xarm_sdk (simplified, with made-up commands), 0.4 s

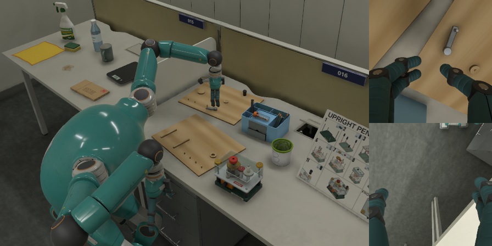R 343 -265 225, 0 0 -100, 0 100 0, 126, tips 0 -75 146, 12 74 147, -12 74 147. L 332 564 85, 1 1 -100, -12 99 0, 28, tips 0 23 146, 12 -22 146, -12 -22 147. Base. Camera 731 -1062 1196, -27 76 -59, 96 28 -7
right.set_servo_cartesian([342.8, -265.1, 225.3, 180.0, 0.2, -180.0])
right.set_gripper_position(850)
right.move_thumb(0.0, -74.9, 145.6)
right.move_index(11.5, 73.6, 146.7)
right.move_middle(-11.5, 73.6, 146.7)
left.set_servo_cartesian([331.9, 564.1, 85.2, 179.7, 0.6, -173.4])
left.set_gripper_position(188)
left.move_thumb(0.0, 23.1, 145.5)
left.move_index(11.5, -21.8, 146.5)
left.move_middle(-11.5, -21.8, 146.6)
base.move(0.0, 0.0, 0.0)

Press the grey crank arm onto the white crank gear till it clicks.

right.set_servo_cartesian([342.8, -265.2, 225.1, 180.0, 0.1, -180.0])
left.set_servo_cartesian([318.9, 599.3, 66.1, 179.9, 0.5, -162.0])
left.set_gripper_position(189)
left.move_thumb(0.0, 23.4, 145.6)
left.move_index(11.5, -22.2, 146.6)
left.move_middle(-11.5, -21.6, 146.2)
